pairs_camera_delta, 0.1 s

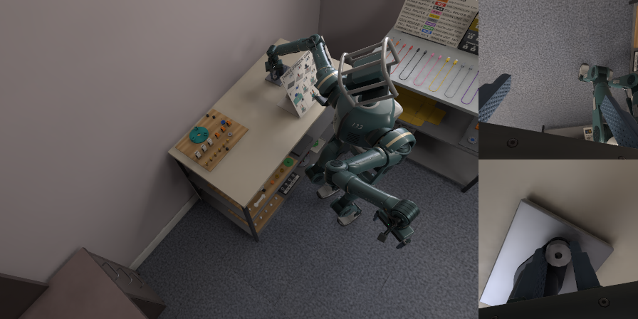R 241 -561 2051, 17 51 84, -98 12 13, 29. L 547 267 1117, 15 50 85, -47 -72 51, 110. Base. Camera 1548, -15 -50 -85

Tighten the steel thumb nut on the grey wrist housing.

R: position x=+1 y=-1 z=+0 rotation rx=+3.9 ry=+11.3 rz=+18.8 grip=-5 | L: position x=+0 y=+0 z=+0 | base forward=+0 left=+0 turn_left=+0.0
